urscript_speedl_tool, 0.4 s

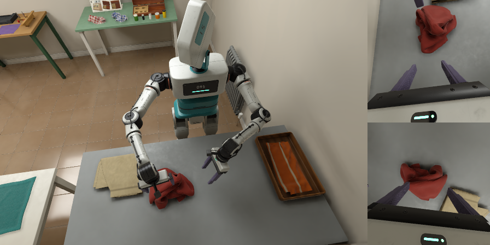R -165 957 265, 4 100 5, -96 6 -27, 128. L 90 991 338, -38 91 -20, -28 9 95, 84. Base. Camera 1143, -3 82 58, 100 4 0

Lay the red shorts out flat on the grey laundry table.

speedl(in_tool([0.052, 0.053, 0.015, 0.13, 0.11, -0.36]), a=5) # right
rq_move(0) # right
speedl(in_tool([0.093, 0.060, 0.114, -0.02, -0.06, -0.34]), a=5) # left
rq_move(55) # left
set_base([0.000, 0.000, 0.000])
